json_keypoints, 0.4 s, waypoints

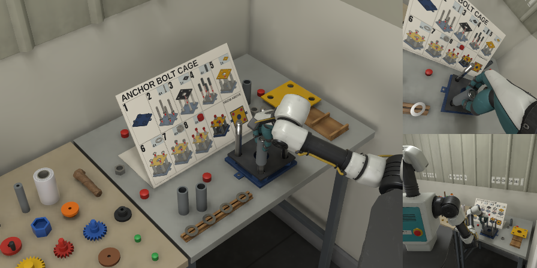R 462 -392 149, 3 0 -100, 68 -74 2, 23, tips 17 30 125, 21 69 126, 4 67 126, -10 41 66, -22 39 60. Base. Camera 193 784 1237, 27 -70 -66, -94 -34 -2
{"arm": {"points": [458.1, -391.6, 269.4, 447.2, -376.3, 149.0, 476.2, -407.9, 150.0], "thumb": [16.9, 30.0, 124.8], "index": [20.9, 68.6, 126.2], "middle": [4.0, 67.1, 126.1], "ring": [-9.8, 40.6, 65.8], "little": [-21.5, 39.3, 59.6]}, "base": [0.0, 0.0, 0.000]}

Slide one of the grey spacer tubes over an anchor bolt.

{"arm": {"points": [457.2, -391.6, 230.0, 451.7, -382.0, 109.7, 470.5, -402.6, 110.4], "thumb": [16.9, 45.8, 120.3], "index": [20.7, 61.2, 124.5], "middle": [4.2, 58.8, 123.4], "ring": [-10.0, 40.4, 65.3], "little": [-20.8, 39.5, 59.2]}, "base": [0.1, -0.1, 0.000]}
